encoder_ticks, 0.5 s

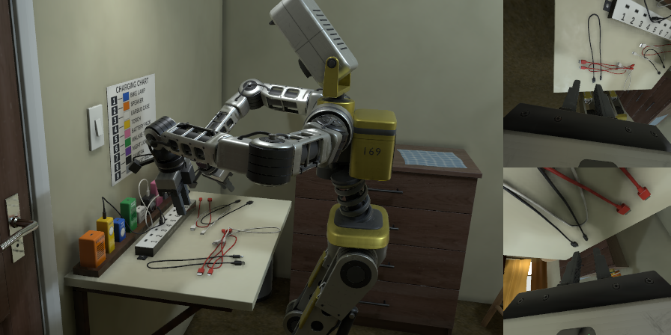R joints 96 18 -130 84 100 -96 2, 404 -234 74, -32 -61 -73, 86 -51 4, 24. L joints 107 77 -105 106 115 -87 28, 374 316 213, -10 -34 -93, 1 -94 35, 27. Torso joints 426. Base. Camera -22 1434 672, 19 -94 -29, -98 -21 3
3139,2255,570,3006,3187,952,2072,24,3271,2926,857,3258,3355,1062,2362,27,426,0,0,2048

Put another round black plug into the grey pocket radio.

3076,2240,539,2975,3152,955,2041,24,3271,2926,857,3257,3355,1062,2362,27,426,0,0,2048
